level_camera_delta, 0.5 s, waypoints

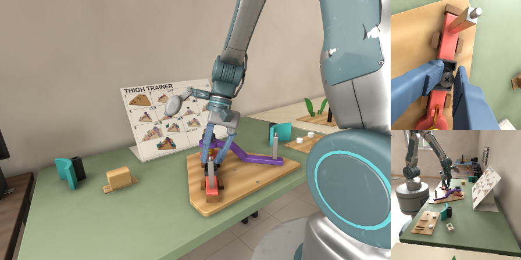R 15 249 525, -29 93 -21, -96 -27 12, 21. Base. Camera 321, -2 29 96, 100 7 0

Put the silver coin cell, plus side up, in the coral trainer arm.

R500515500502500499496 B500500500
